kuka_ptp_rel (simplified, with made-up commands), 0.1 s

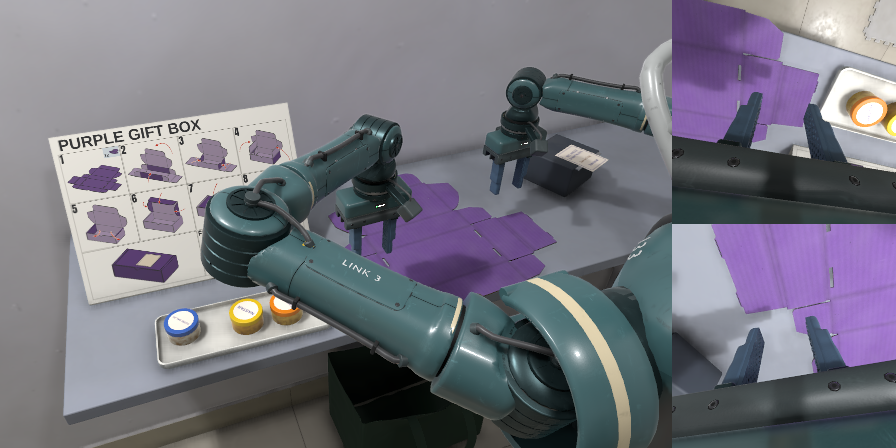R joints 88 21 -87 64 88 -92 39, 579 -132 931, -1 0 -100, -7 100 0, 45. L joints 110 47 -109 104 102 -82 55, 456 217 964, 0 0 -100, -3 100 0, 45. Torso joints 365. Base. Camera -182 501 1569, 74 -26 -62, -34 -94 -1

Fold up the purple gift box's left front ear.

R: PTP_REL {A1 -1.12, A2 -1.35, A3 -0.27, A4 -2.86, A5 -0.59, A6 0.92, A7 -1.52}
R: GRIP(5.2)
L: PTP_REL {A1 -1.65, A2 0.73, A3 -0.94, A4 2.02, A5 -2.37, A6 1.85, A7 1.80}
L: GRIP(5.2)
